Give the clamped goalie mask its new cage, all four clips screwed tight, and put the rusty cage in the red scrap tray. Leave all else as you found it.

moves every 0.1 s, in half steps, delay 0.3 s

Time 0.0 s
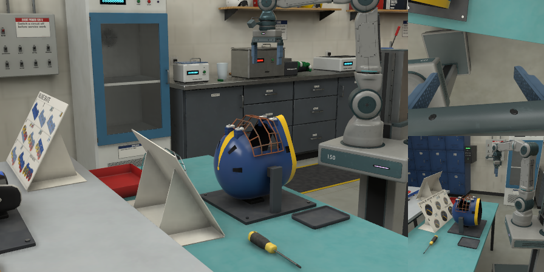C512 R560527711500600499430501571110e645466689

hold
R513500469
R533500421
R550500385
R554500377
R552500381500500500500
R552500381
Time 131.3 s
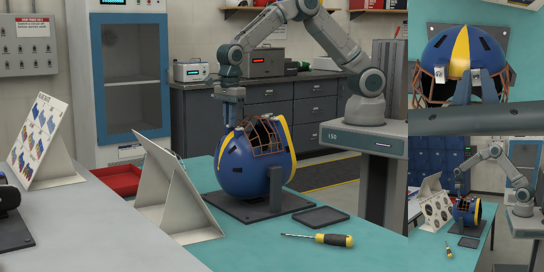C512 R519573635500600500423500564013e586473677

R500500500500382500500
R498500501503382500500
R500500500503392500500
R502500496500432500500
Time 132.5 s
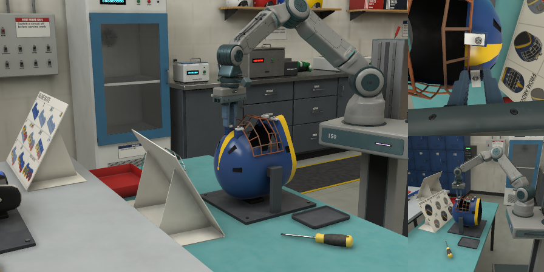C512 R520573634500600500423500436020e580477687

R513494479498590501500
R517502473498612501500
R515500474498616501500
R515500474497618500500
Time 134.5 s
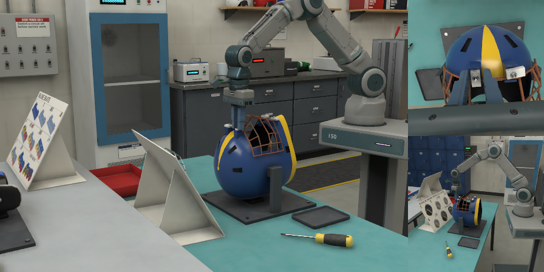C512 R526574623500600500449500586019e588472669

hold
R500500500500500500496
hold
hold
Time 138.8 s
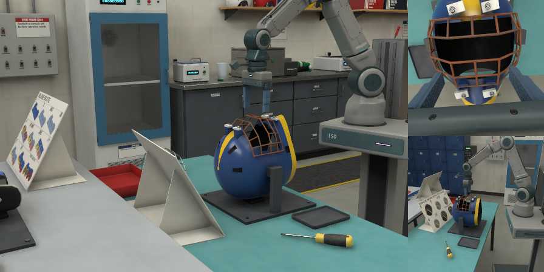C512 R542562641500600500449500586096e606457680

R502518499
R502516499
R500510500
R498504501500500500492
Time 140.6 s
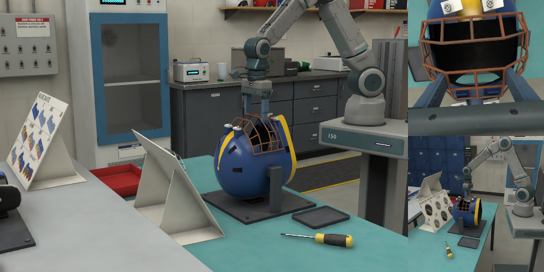C512 R542565641500600500449500586082e607457680

R500420503
R500470500
hold
hold
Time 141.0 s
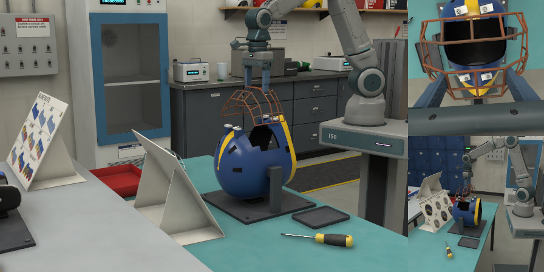C512 R542539641500600500449500586082e616452682

R500498500
B500500496
B500500489
B500500479
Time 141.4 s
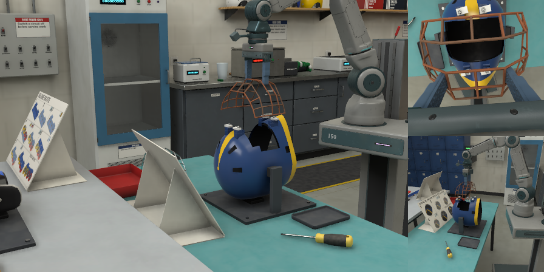C512 R542538641500600500449500586082e616452682

R498498501 B500500471
B500500463
R500498503 B500500456
B500500449
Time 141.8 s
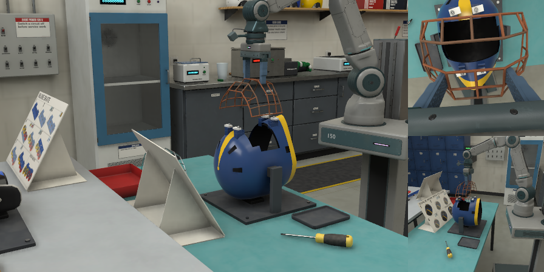C512 R539538647500600500453500588082e615452684

B500500444
B500500438
R500498500500502500500 B500500432
B500500427
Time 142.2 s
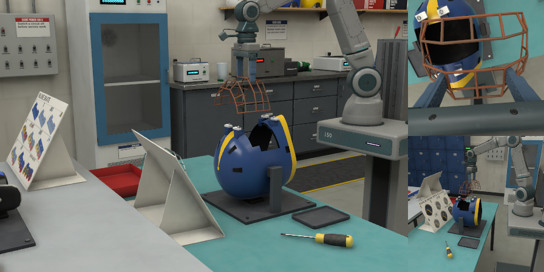C512 R533538665500600500466500594082e614452691

B500500423
B500500419
R500498503 B500500416
B500500414
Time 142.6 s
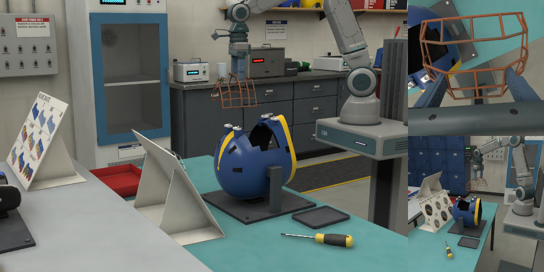C512 R529538696500600500490500600082e614452701

B500500414
B500500414
B500500414
B500500415
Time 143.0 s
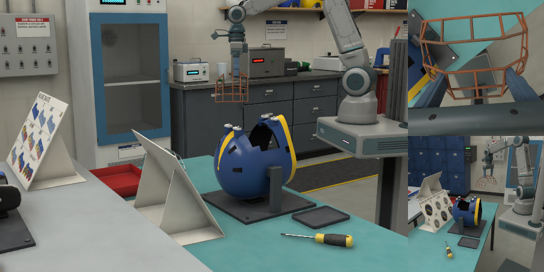C512 R533538730500600500515500599082e616452713

B500500418
B500500421
B500500425
B500500429
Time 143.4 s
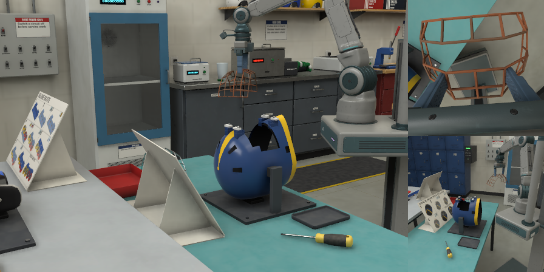C512 R545538760500600500539500592082e621452724

B500500435
R500498497 B500500440
B500500447
R499498498 B500500454
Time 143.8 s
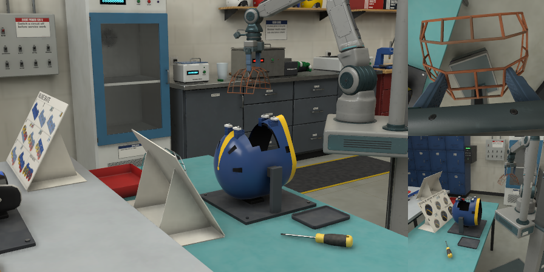C512 R558538780500600500555500583082e628452732

B500500462
B500500469
R499498498 B500500477
B500500485
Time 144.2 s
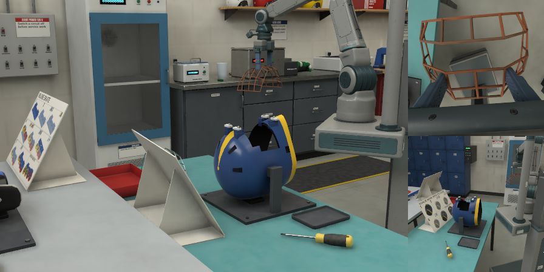C512 R572538795500600500567500574082e633452737

R499498498500498500500 B500500493
hold
hold
hold
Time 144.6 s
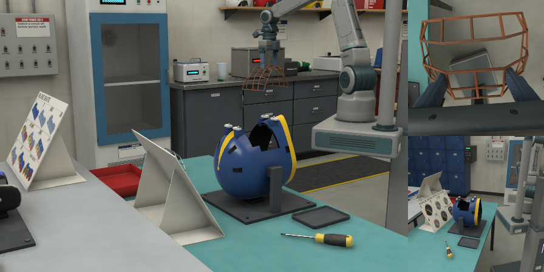C512 R575538798500600500570500572082e635452738

B504500499
B513500498
B524500497
B535500496
B544500494
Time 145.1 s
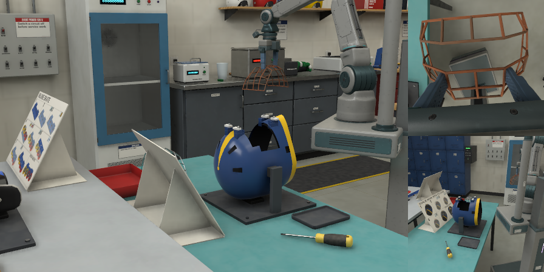C512 R575537799500600500569500572082e633452739

B552500493
B559499492
B564499491
B568499491
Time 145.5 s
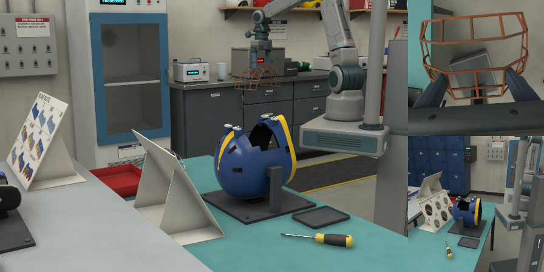C512 R560538810500600500571500571082e618452749

B569500493
B568500492
B565499491
B561499490
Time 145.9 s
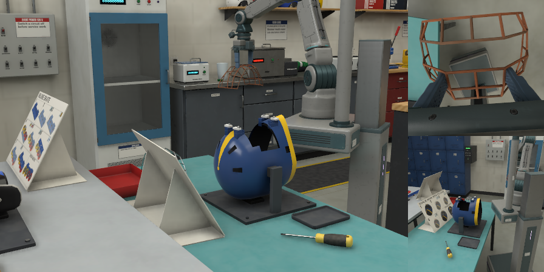C512 R539538827500600500572500569082e595452764

B555499493
B548500496
B539500496
B529500497
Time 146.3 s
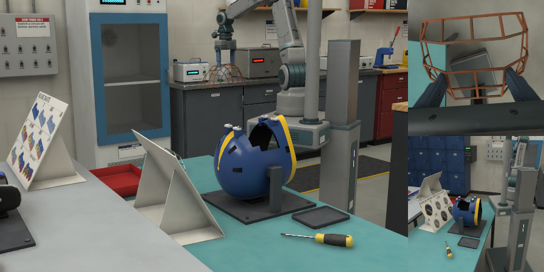C512 R522538842500600500574500567082e575452780

B518500497
B508500499
hold
hold
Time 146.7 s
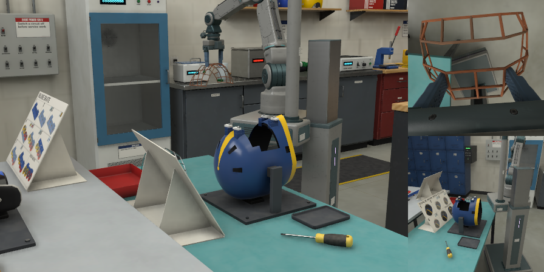C512 R510538852500600500575500566082e564452787

hold
hold
R474516459500490500500
R449534417500480500500
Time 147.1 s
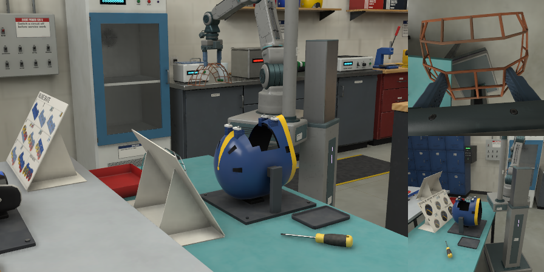C512 R510538852500600500575500566082e564452788

R437540396500474500500
R438540398500474500500
R441542401500474500500
R438542401500474500500
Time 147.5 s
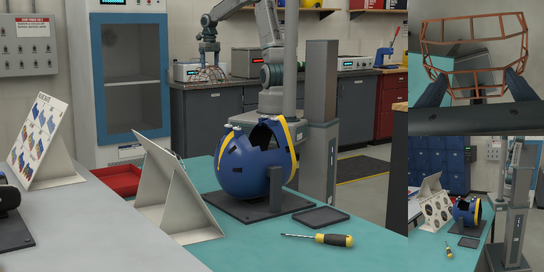C512 R503542841500600500568500573082e562451784

R437542399500474500500
R440542399498474501500
R440542399498474501500
R438540401498476501500e458514512
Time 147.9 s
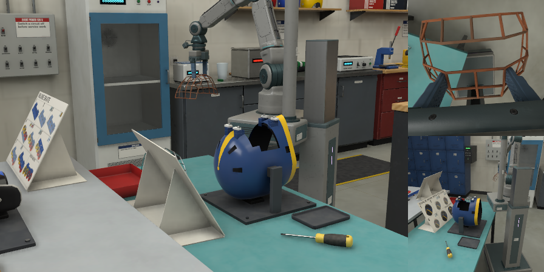C512 R489552820501600500553499585082e556451781

R437540399500476500500e452520514
R438540401500474500500e444522508
R437542399500474503500e437526503
R437540399500474503500
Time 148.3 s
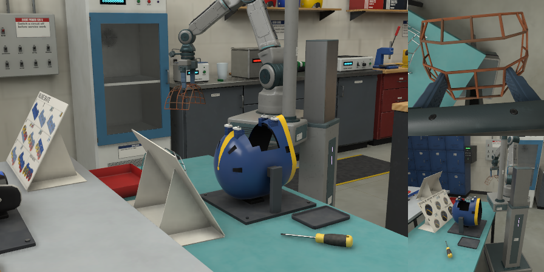C512 R475562796501600500534500594082e547455783

R438540401498474501500
R438540401498474501500
R438542401498476501500
R440540399500476500500
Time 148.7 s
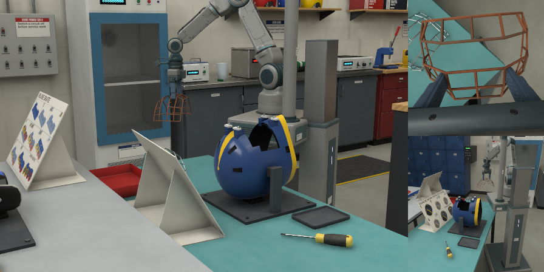C512 R462571774500600500515500599082e533461783

R438540398500474500500
R437540399500474503500
R438540401500476503500
R439540402498476501500e428564461
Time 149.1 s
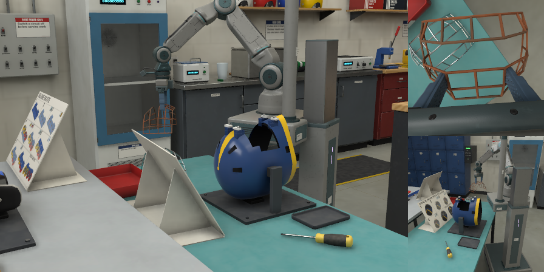C512 R450580756501600500499500600082e516471778

R438540401498474501500e430570457
R438540401498474501500e435574447
R438540401501474502500e440578438
R438540401501476502500
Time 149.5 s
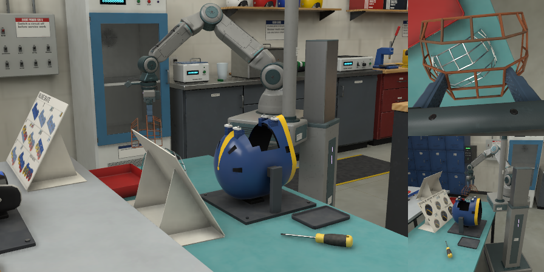C512 R437589734501600500481500598082e500484769

R442536408498478501500
R452532420498480501500
R467520447498486501500
R480510470498492501500
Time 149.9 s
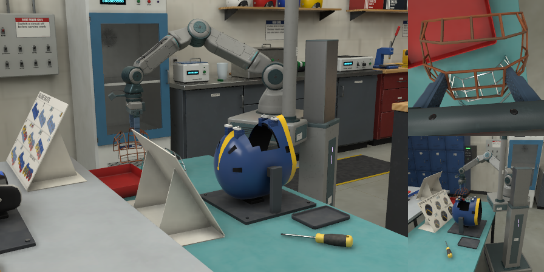C512 R422599711501600501461500592082e489502754

hold
R499498498
hold
hold
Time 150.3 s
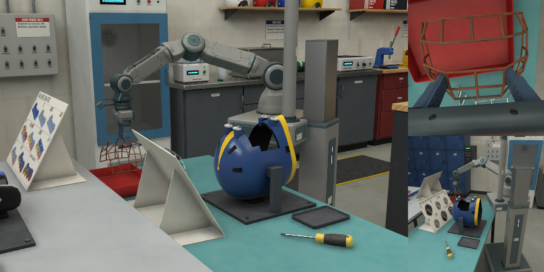C512 R417603703500600500454500589082e486510747

hold
R514496467500494500500
R528496437500490500500
R528498440501490502500
R516498469
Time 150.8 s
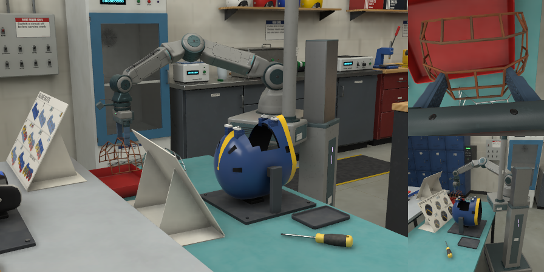C512 R418603701500600500453500588082e486509746

R506498492
R503498497
hold
hold
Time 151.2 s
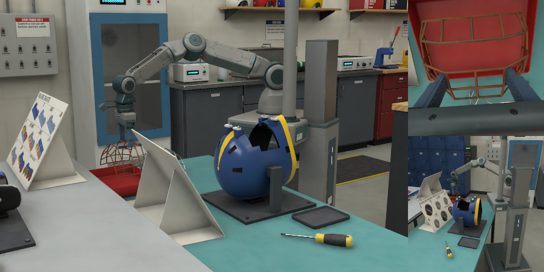C512 R422602692500600500449499586082e487508742

R502524499
R502550499497498500500
R502564499
R498558501500500500500
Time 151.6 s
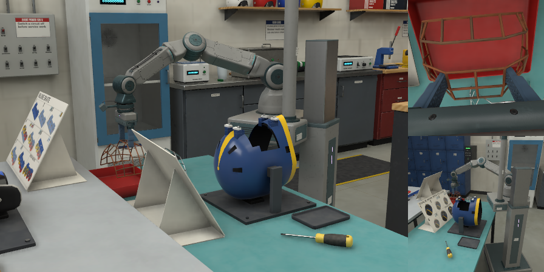C512 R423606692500600500449500586082e486509741

R500542500
R500524500
hold
hold
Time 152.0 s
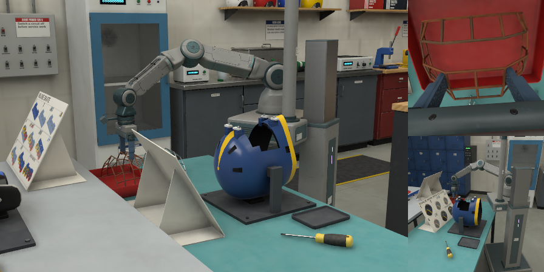C512 R423617692500600500449500586082e484517740

hold
hold
R500500500500500500516
hold
hold
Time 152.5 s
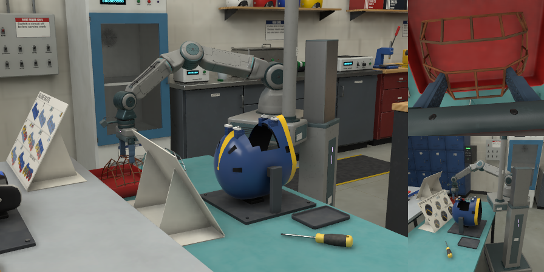C512 R422618692500600500449500586082e484517740

hold
R504482505500508500500
R507452512500522500500e509462521
R515444527498548501500e513444528
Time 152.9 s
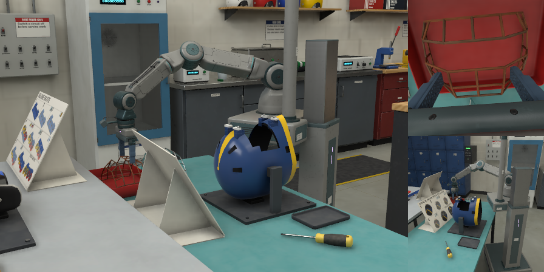C512 R422618692500600500449500586098e484518740

R525468542498580501497
R531492550499598498500
R532500551499602498500
R531500553500602500500
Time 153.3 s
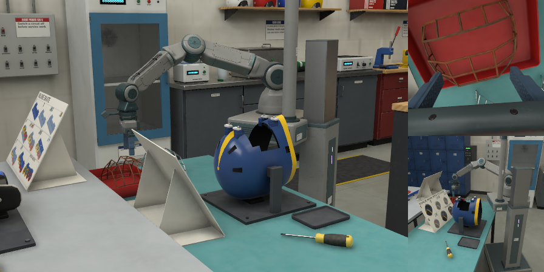C512 R426609698499600500491500600096e487507744

R531500553500602500500
R532500551499602498500
R531500553497604500500
R531500553498604501500
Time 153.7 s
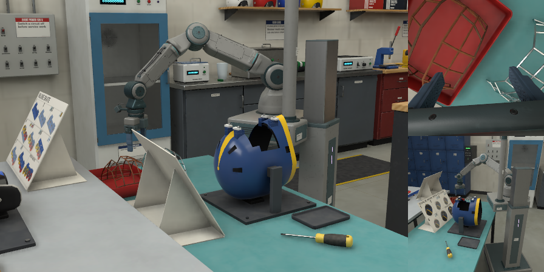C512 R432610708500600500554500584095e492496745

R531500553500602500500e522466498
R532500551499602498500e519470497
R531500553499602498500e520472493
R529500551500602500500e521476491
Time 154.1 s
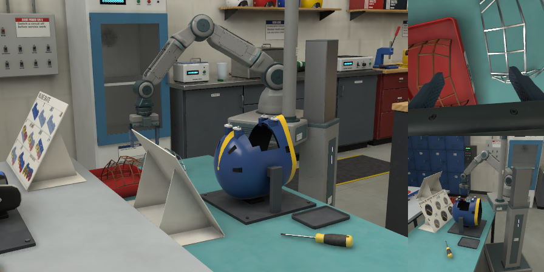C512 R438610719499600500597501523095e497488745

R529500551500602500500
R529500551500598500500
R528500547500588500500
R523500533500568500500
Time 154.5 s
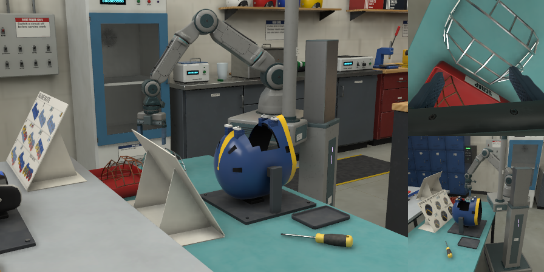C512 R445610730499600500586501450095e501483743

R512500521499544498500
R505500512500522500500
hold
hold
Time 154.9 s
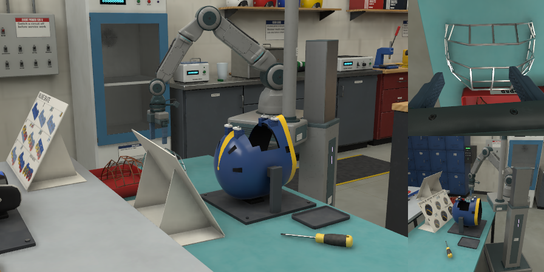C512 R449610738500600500548500413095e503480742

R501498470500498497500e502502475
R501498445500496497500e503506456
R501498448e503504463
R500498472500498500500e503502482
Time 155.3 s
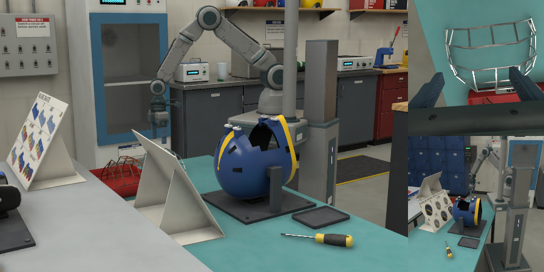C512 R450609737500600500547500412095e504480740

hold
R500500497
hold
hold
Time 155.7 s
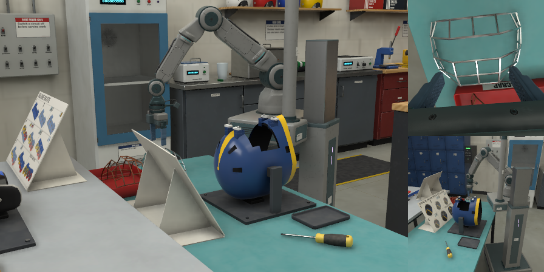C512 R449609729500600500549500413095e504481735

R500522500500498500500
R499542498498496501500
R499544498
R500530500
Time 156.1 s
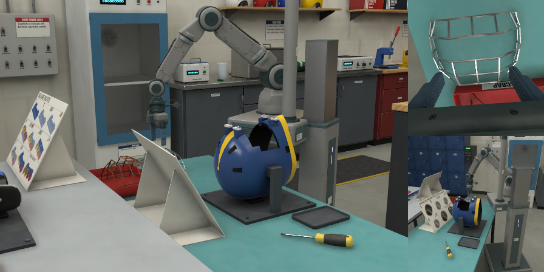C512 R450612729500600500550500413095e503482734

R502522499
R500518500
R500512500
R502504499500500500492
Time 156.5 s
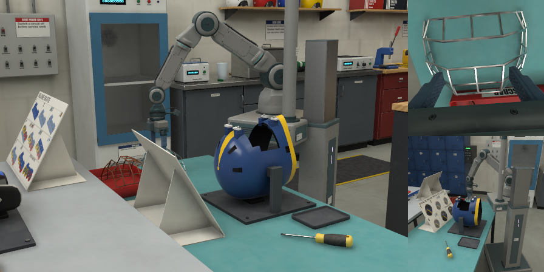C512 R449618729500600500551500414095e500486734

hold
R500498500500500500492
hold
R500498500500500500492
